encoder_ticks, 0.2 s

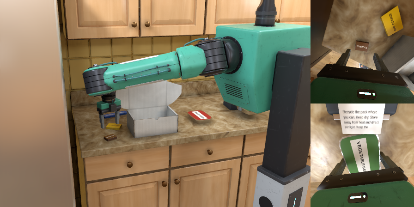R joints 50 77 -81 113 69 -66 51, 431 -433 56, 0 1 -100, -19 -98 -1, 102. L joints 68 58 -88 90 78 -73 39, 594 398 84, 0 -1 -100, 10 -100 1, 73. Torso joints 840. Base. Camera -719 1013 710, 78 -53 -34, -56 -83 1
2619,2923,1124,3333,2835,1302,2626,102,2822,2707,1045,3069,2939,1221,2490,73,840,0,0,2048

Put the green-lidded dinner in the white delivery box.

2629,2912,1131,3350,2833,1277,2649,100,2822,2707,1045,3069,2939,1222,2489,73,840,0,0,2048
